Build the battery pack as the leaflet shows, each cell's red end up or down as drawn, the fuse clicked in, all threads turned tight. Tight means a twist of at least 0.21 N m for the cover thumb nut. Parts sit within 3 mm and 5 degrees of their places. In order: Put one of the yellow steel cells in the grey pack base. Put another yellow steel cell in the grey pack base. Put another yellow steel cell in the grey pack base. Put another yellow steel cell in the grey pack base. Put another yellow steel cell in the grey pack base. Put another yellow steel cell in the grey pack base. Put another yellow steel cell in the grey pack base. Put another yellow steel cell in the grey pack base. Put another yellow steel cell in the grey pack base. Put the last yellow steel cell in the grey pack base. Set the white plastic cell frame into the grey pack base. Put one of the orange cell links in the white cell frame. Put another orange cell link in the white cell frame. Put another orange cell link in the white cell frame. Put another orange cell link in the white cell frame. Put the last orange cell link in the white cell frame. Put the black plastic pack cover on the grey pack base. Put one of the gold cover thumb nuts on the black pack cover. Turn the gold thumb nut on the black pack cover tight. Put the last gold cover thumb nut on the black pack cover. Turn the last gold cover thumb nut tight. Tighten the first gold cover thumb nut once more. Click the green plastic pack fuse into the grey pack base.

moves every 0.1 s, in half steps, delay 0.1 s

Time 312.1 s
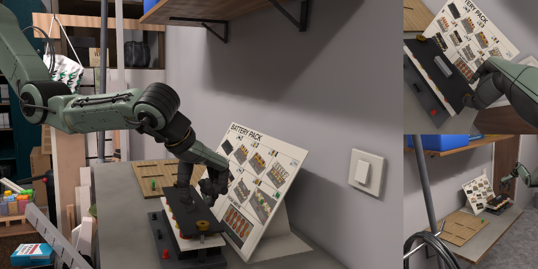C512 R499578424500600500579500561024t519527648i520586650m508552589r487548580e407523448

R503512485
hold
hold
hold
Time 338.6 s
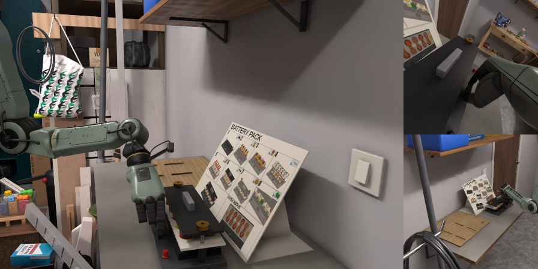C512 R472604447513599502526499403011t519535648i521576649m509554575r486552568e367553486

Rt502516496i502485496
Rt499500500i500499500
Rt500499500i500501500
R500496500
R500474500t500500499
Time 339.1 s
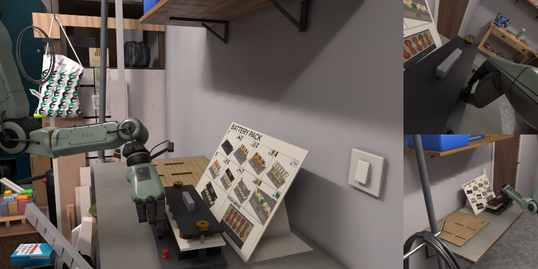C512 R472603447513599502526498403014t519533649i521578650m509554575r486552568e367553486

R500450500t500499500i500500499
R500432500t500495500i499504500m500500501r500500501
R500424500t500491500i499509500m500499506r500498505
R500422500t500492500i499509500m500498509r501497508
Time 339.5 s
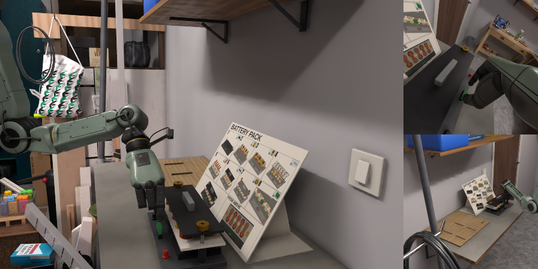C512 R472592447514599502526498403018t519530648i520581650m508554576r486552568e368553486

R500424500i499506500m500498509r501497508
R500432500m499500507r500499506
R500446500m499501505r500500504
R500470500m500500503
